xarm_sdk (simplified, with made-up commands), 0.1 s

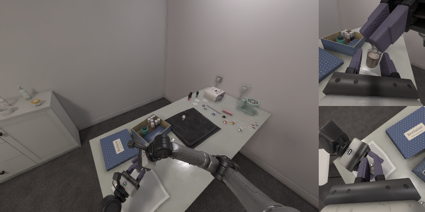R 492 -106 236, 33 62 -71, 88 -47 1, 13. L 491 -112 180, 37 -93 0, -93 -37 0, 46. Base. Camera 230 -51 768, 64 -46 -61, -58 -81 0
right.set_servo_cartesian([492.2, -105.7, 235.8, 179.5, -44.9, 62.5])
right.set_gripper_position(116)
left.set_servo_cartesian([491.4, -112.0, 180.3, -20.9, -89.8, 132.7])
left.set_gripper_position(416)
base.move(0.0, 0.0, 0.0)

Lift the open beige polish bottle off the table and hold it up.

right.set_servo_cartesian([492.2, -105.8, 236.0, 179.5, -44.9, 62.5])
right.set_gripper_position(99)
left.set_servo_cartesian([492.0, -113.0, 180.4, -24.7, -89.8, 136.6])
left.set_gripper_position(371)
